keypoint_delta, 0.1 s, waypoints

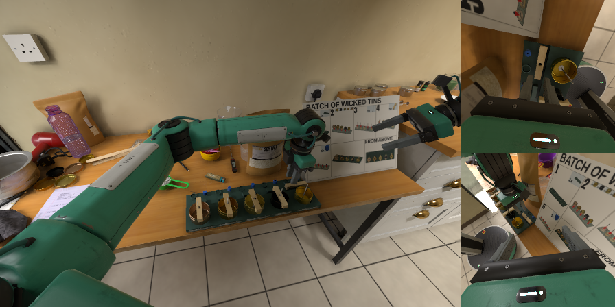R 448 285 443, -72 64 27, 35 0 94, 100. L 214 449 437, 0 100 0, 20 0 -98, 24. Base. Head 18 38. Camera 517, 0 62 79, 100 0 0

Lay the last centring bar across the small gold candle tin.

R499499501501502498499501499 L503508500501500500501500500 B500500500 E499500
